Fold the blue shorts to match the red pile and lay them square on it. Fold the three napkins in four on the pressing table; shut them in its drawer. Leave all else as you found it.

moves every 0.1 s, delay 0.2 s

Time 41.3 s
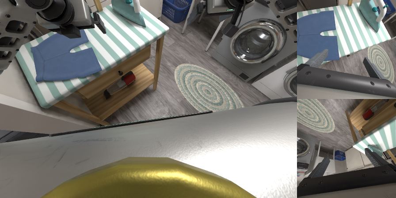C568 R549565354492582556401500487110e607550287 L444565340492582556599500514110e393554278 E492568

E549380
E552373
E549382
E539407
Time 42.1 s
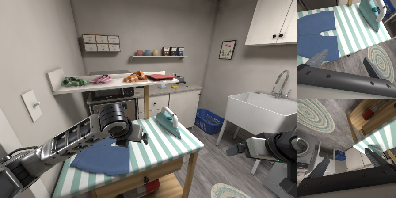C521 R584581320511582556402500519110e618566237 L481581340511582556598500481110e412570299 E511521

hold
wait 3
B500500493
B500500479
L501500500 B500500463
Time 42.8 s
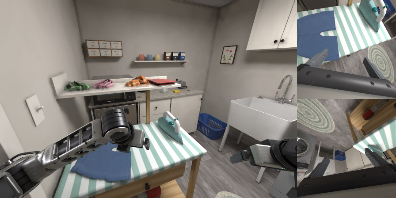C520 R584582319511582556402500520110e618566236 L482582340511582556598500480110e413571300 E511520

R502500499 B500500449
L501500500 B500500439
L501500500 B500500434
B500500432
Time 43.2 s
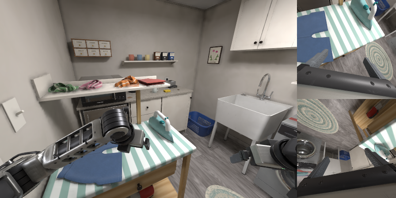C520 R585582319512582556402500520110e618566236 L482582340511582556598500480110e413571299 E512520

B500500435
B500500442
B500500453
B500500466
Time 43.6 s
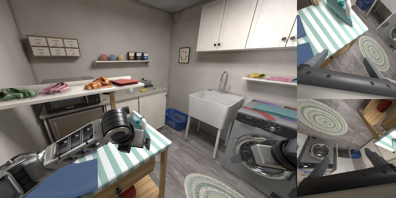C520 R585582319511582556402500520110e618566236 L482582341511582556598500480110e413571300 E511520

R499500501 B500500482
L499499500 B503500495
R499500501 L498500500 B513500501
B526500501
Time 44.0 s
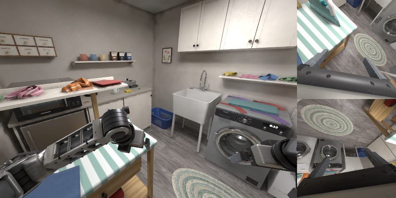C520 R585582319511582556402500520110e618566236 L482582341511582556598501480110e413571300 E511520

R500502503499500500500 L501502502499500500500 B539500500
L501501502 B550500500
B557500500
B560500500
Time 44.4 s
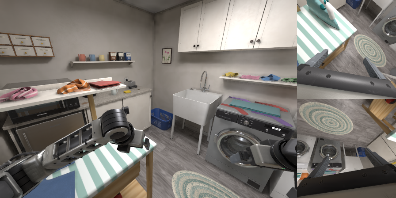C520 R584582320511582556402500520110e618567237 L482582340511582556598500480110e413571300 E511520

B560500500
B557500500
B551500500
R500499499 B541500500
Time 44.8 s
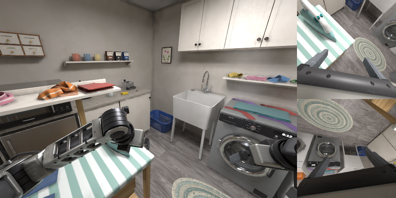C520 R584582319511583555402500520110e617566236 L482582340511583555598500480110e413571300 E511520

B529500500
B516500500
B506500503
B503500513
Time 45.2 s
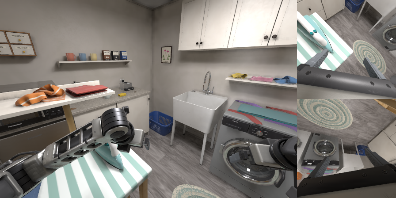C520 R584582319511583555402500520110e617566236 L482582340511583555598500480110e413570299 E511520

B506500528
L499501501 B511500544
R499501502 B516501556
L498500501 B518501564
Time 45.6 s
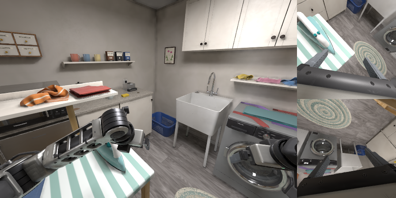C520 R584582320511582555402500520110e618566237 L482582341511583555598500480110e413571300 E511520

R499500501 B519501568
B518501568
B517501565
B515501558
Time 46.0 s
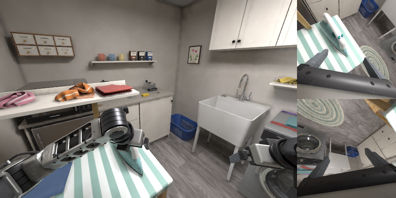C520 R584582320511583555402500520110e617567237 L481582341511583555598500480110e412570299 E511520

L500500499 B513501547
L501500499 B509500533
R501500499 B505500517
B501500505
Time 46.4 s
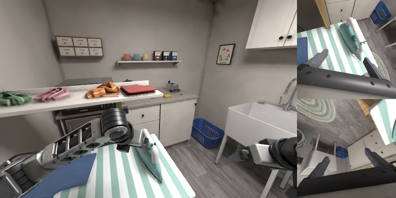C520 R584582320511583555402500520110e617567237 L481582340511583555598500480110e412570299 E511520

R501499498 L501500500 B500500501
L501500500 B500500502
B501500504
B502500506
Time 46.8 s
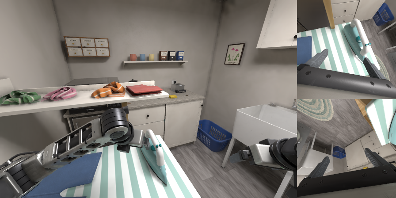C520 R584582319511583555402500520110e618566237 L481582340511583555598500480110e413571300 E511520

B502500508
B503500509
B503500510
B503500511
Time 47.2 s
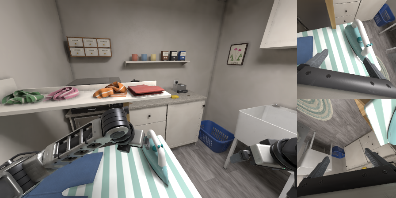C520 R584582319511583555402500520110e618566236 L482582340511583555598500480110e413571300 E511520

B503500512
R500500500 B504500514
B504500515
B504500515
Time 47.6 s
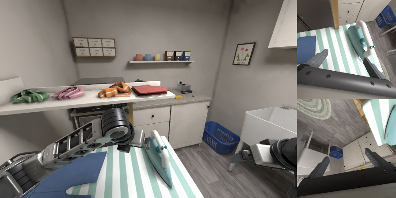C520 R584582319511583555402500520110e618566236 L482582340511583555598500480110e413571300 E511520

B504500515
B504500516
B504500517
B505500517
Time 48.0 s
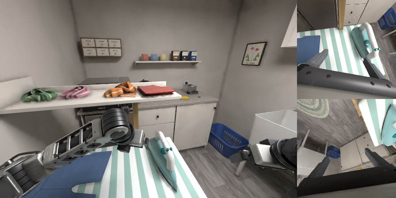C520 R585582319511583555402500520110e618566236 L482582340511583555598500480110e413571300 E511520

B505500517
B505500517
B504500518
B504500517
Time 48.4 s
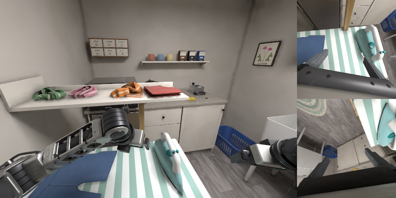C520 R585582319511583555402500520110e618566236 L482582340511583555598500480110e413571300 E511520

B504500517
B505500516
B504500516
B504500515
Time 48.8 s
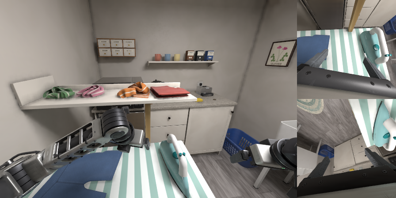C520 R585582319511583555402500520110e618566236 L482582340511583555598500480110e413571300 E511520

B504500514
B504501513
B503501512
B503500511
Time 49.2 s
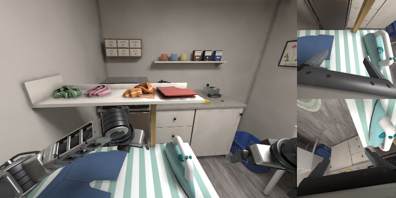C520 R585582319511583555402500520110e618566237 L482582340511583555598500480110e413571300 E511520

B502499509
B502500508
B502500507
B502500506
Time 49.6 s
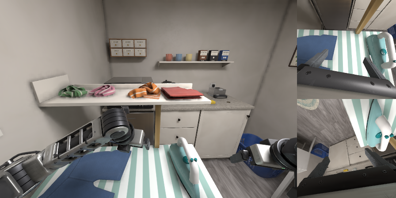C520 R585582319511583555402500520110e618566236 L482582340511583555598500480110e413571300 E511520

B501500504
B500500502
hold
hold
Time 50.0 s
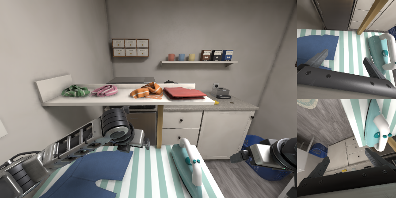C520 R585582319511583555402500520110e618566236 L482582340511583555598500480110e413571300 E511520

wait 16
E500501
E498517
E495545
E492576
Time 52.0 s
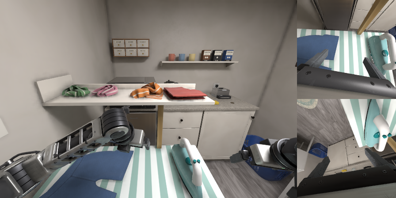C520 R585582319511583555402500520110e618566236 L482582340511583555598500480110e413571300 E511520

E491594
E491591
E493567
hold
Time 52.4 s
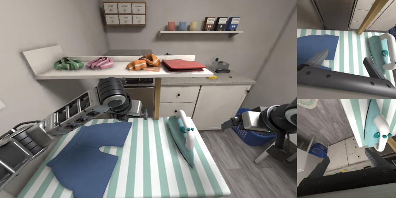C535 R582575324510583556402500518110e617560241 L479576342510583556598500483110e411564299 E510535

hold
hold
hold
hold
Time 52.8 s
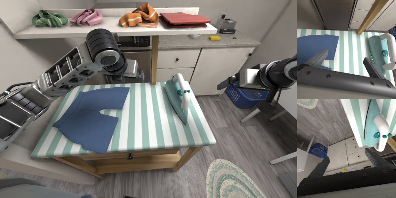C548 R580571328509583556401500515110e617555247 L476571344508583556599500485110e409560300 E509548

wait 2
B500500506
B500500521
L499500500 B500500538
R498500501 B500500550
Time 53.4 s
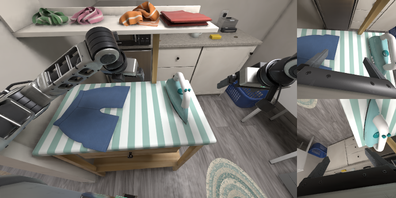C549 R580571329509583556401500515110e617555246 L476571344508583556599500485110e410560301 E508549

B500500553
B500500546
B500500530
B500500512
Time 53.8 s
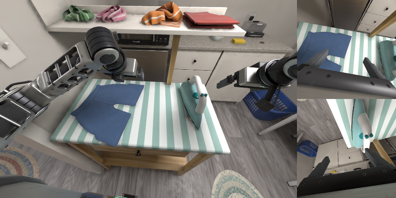C549 R579571329509583556401500515110e617555245 L476571344508583556599500485110e411559302 E509549

R502500499 L501500500
hold
hold
hold
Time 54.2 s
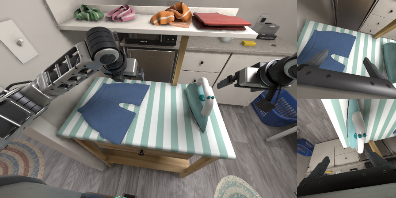C549 R580571329509583556401500515110e617555248 L476571344508583556599500485110e409560300 E509549

L500503500499497499500
L500506500498494499500e500497502
L499510500496491498500e499494503
L499512500495489497500e500494503
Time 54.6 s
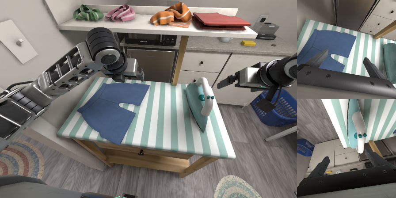C549 R580571329509583556401500515110e617555247 L476572344507583555599499488110e409560300 E509549

L499515499494487496500e501495503
L499516499494485496500e502496503
L499517500494485497500e503497503
L499516500494485496500e504500502
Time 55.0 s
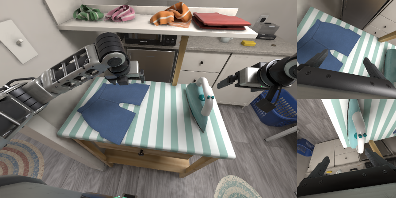C549 R580571329509583556401500515110e617555247 L475577344502587549600494506110e409557302 E509549

L499516499494485496500e504500502
L500517499493485496500e504499502
L500516499494485496500e505502501
L500516499494485496500e505506500
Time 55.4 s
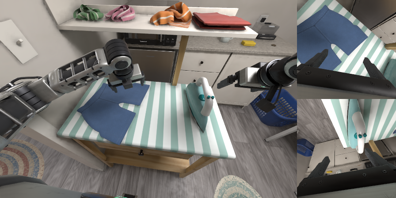C549 R580571329509583556401500515110e617555247 L475585344496591540595491530110e411557303 E509549

L499516499494486496500e504504500
L500516499494486497500e503500501
L500516499494485497500e504502501
L500515499494485496500e504506499
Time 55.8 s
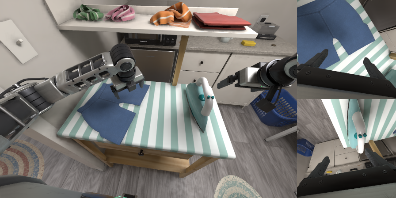C549 R580571329509583556401500515110e617555247 L475592344494595530585489552110e413558303 E509549

L500516499493485496500
L500516499494485496500
L500516499494485496500
L501516499494485496500
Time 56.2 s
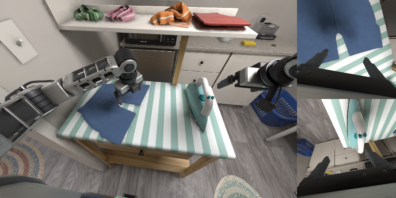C549 R580571329509583556401500515110e617555247 L475599343493598519570491571110e415560303 E509549

L501516499494485496500
L501516499494485496500
L501514500494486497500
L500513499495488497500
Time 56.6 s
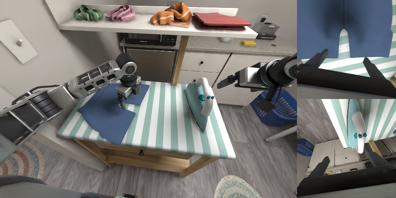C549 R580571329509583556401500515110e617555247 L475606343496600508551495586110e417564301 E509549

L500510499496491498500
L500507500497493498500
hold
hold
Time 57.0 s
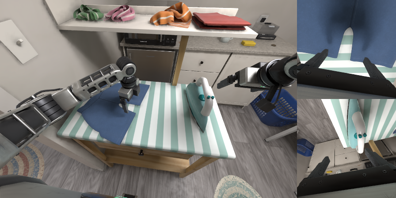C549 R580571329509583556401500515110e617555247 L475611343499600500535500594110e418567300 E509549

L500500500
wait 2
L500502500
L500505500
L500506500
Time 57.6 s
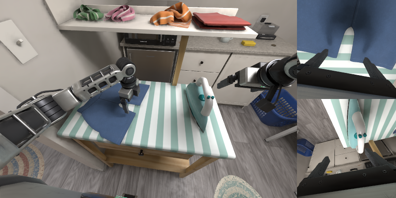C549 R580571329509583556401500515110e617555247 L475612343500600500534500594110e418568300 E509549

L500506500
L500506500
L500505500
L500505500
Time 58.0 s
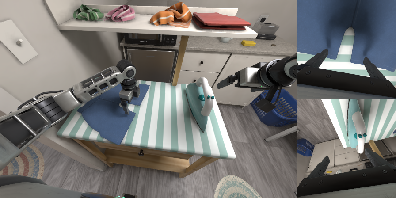C549 R580571329509583556401500515110e617555247 L475615343500600500534500594110e419568299 E509549

L500506500
L500505500
L500504500
L500505500
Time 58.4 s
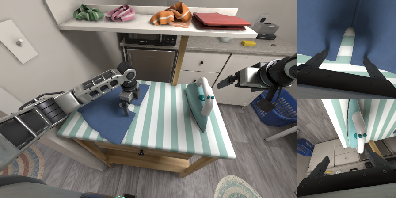C549 R580571329509583556401500515110e617555247 L475617343500600500534500594110e419569299 E509549

L500505500
L500504500
L500503500
L500503500
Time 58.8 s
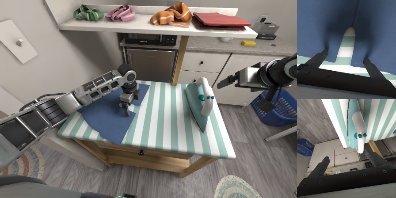C549 R580571329509583556401500515110e617555247 L475619343500600500534500594110e419570298 E509549

L500503500
L500504500
L500505500
L500500500
hold
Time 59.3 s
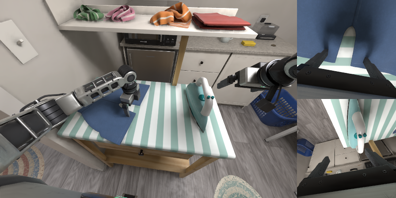C549 R580571329509583556401500515110e617555248 L476620343500600500534500594110e419570298 E509549

hold
hold
hold
hold
L502501499
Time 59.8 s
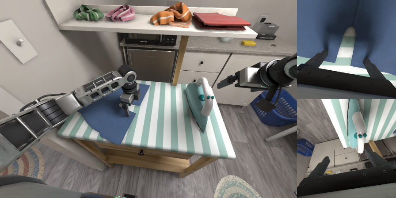C549 R580571329509583556401500515110e617555247 L476620343500600500534500594110e419570298 E509549

L504501498500499500500
L507501497
L511501496500499500500
L513501495500499500500
L515502494500498500500
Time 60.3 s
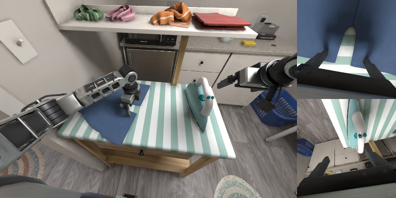C549 R580571329509583556401500515110e617555247 L477620342500600500533500595110e420570298 E509549

L515502494
L516501494499498500500
L515502494
L514502494500498500500
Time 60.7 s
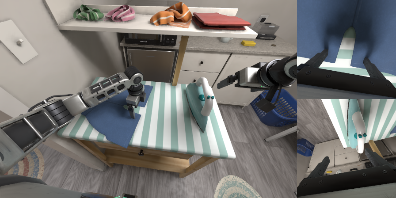C549 R580571329509583556401500515110e617555247 L483620340500600500531500595110e424571299 E509549

L512502495
L509502496
L505501498
L503502499
